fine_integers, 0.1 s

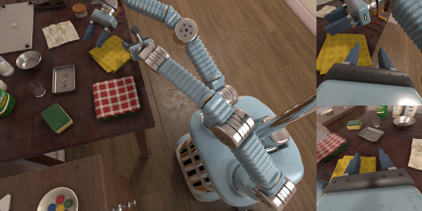R 539 -559 822, 71 59 -40, 64 -77 0, 55. L 388 -506 821, 20 -89 -40, -97 -22 0, 55. Camera 482 69 1384, -16 -41 -90, -94 33 2
53912,-55879,82235,-22117,-7955,-14524,5496,38796,-50627,82103,17033,-13559,11122,5478

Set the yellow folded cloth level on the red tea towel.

54033,-55533,81517,-22958,-7778,-13960,5496,38919,-50058,81465,17333,-13659,10949,5479
